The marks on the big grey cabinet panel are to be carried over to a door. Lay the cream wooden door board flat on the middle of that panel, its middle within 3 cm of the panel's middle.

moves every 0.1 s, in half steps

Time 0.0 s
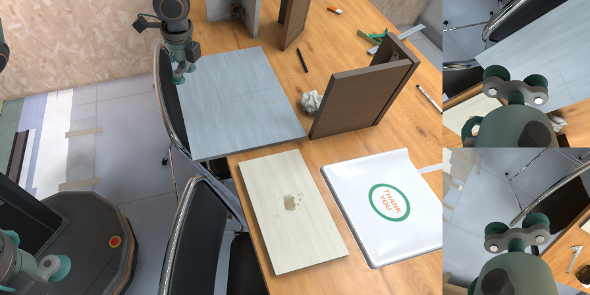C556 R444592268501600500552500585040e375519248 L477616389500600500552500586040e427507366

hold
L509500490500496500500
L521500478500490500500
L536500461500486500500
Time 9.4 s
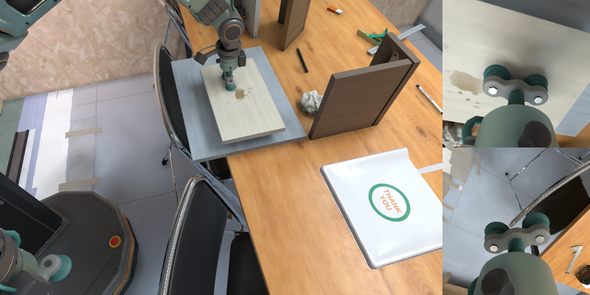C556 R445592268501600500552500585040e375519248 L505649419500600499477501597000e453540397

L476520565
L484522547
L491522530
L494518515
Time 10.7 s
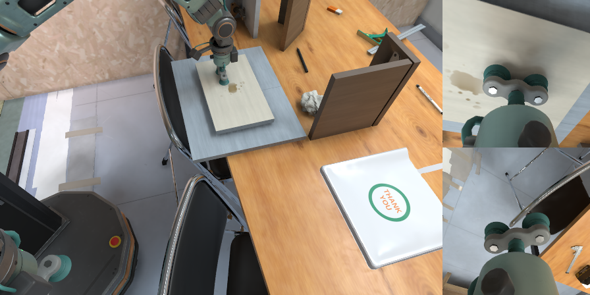C556 R445592268501600500552500585040e375519248 L501657431500600499477501597000e454546404

L499504506
L498506502
L500506500
L500506500
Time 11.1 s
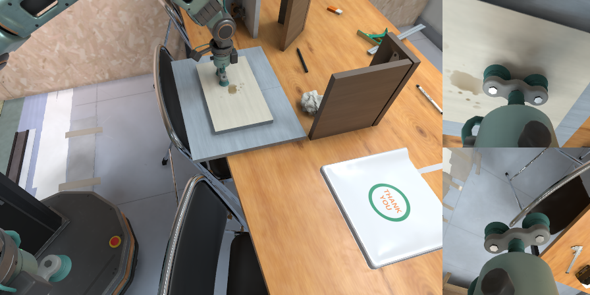C556 R445592268501600500552500585040e375519248 L501659432500600498477502597000e454548405

L500508500500500500500
L500496500498500498500
L500496500500500500500
hold
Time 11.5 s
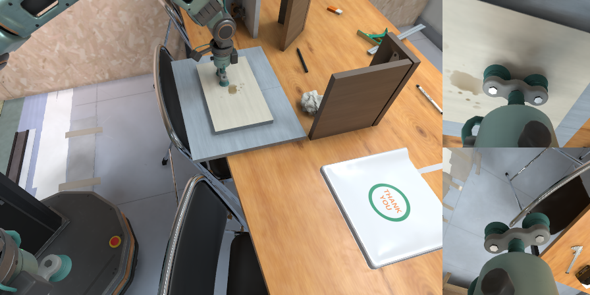C556 R445592268500600500552500585040e375519248 L501659432500600498478502597000e454548405

hold
hold
hold
L500500500502500500530
hold
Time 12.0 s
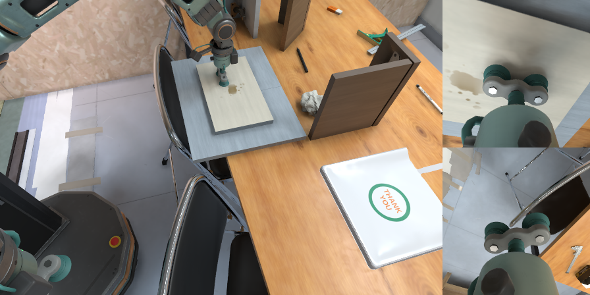C556 R445592268501600500552500585040e375519248 L501659432500600499478502597000e454548405

hold
hold
L498498500502500502500
L498488500
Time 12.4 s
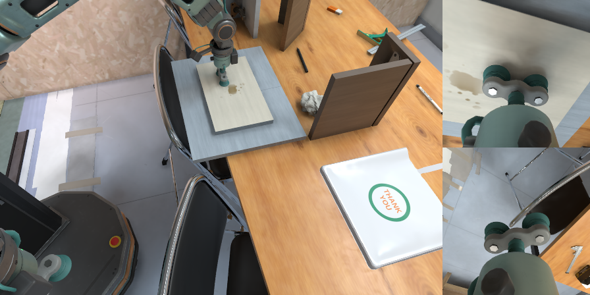C556 R445592268501600500552500585040e375519248 L501659432500600499477501597040e455548405

L500472500
L500444500
L498418498
L500402498
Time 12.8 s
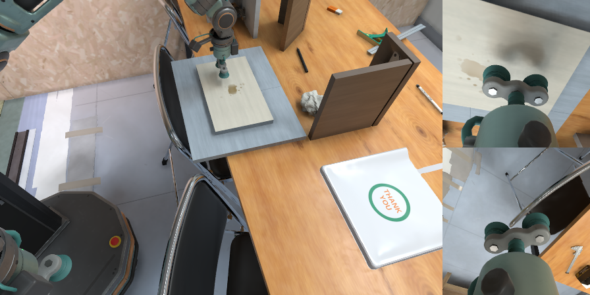C556 R445592268500600500552500585040e375519249 L501648432500600500478500597040e451540403

L500400498
L500418500
L500444500
L500470502
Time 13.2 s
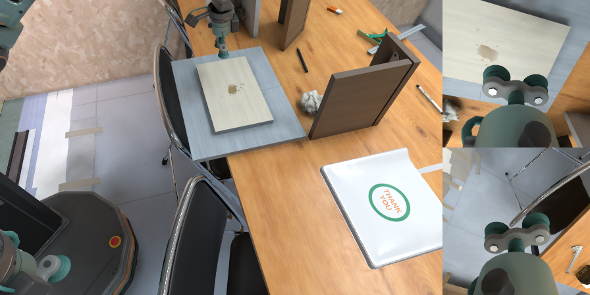C556 R444592268501600500552500585040e375519249 L501630432500600500478500597040e445530400

hold
hold
L500500498
hold
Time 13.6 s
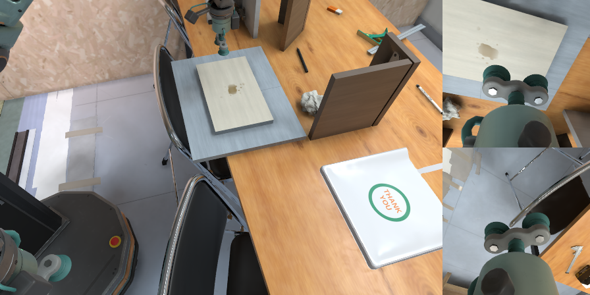C556 R445592268501600500552500585040e375519249 L501629432500600500477500597040e445529400

hold
hold
hold
hold
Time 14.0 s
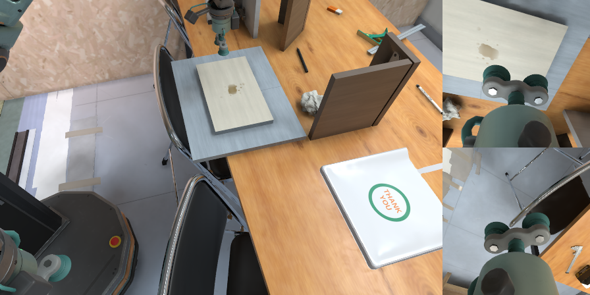C556 R445592268501600500552500585040e375519248 L501629432500600500477500597040e445529400

hold
hold
hold
hold
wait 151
done
